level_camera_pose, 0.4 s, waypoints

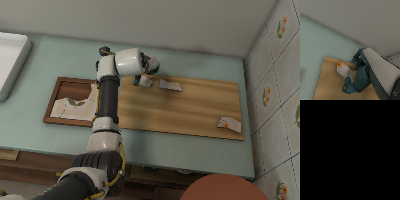R 2 730 550, 0 100 0, 43 0 90, 30, tips 15 16 107, 16 78 107, 6 44 74, -10 41 65, -22 39 59. Base. Camera 779, 4 85 52, 100 -4 0
R501683388500600500543500590030t500500500i500500500m500500500r500500500l500500500 B500500500

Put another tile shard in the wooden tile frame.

R502692388500600500548500588030t499500500i500500501
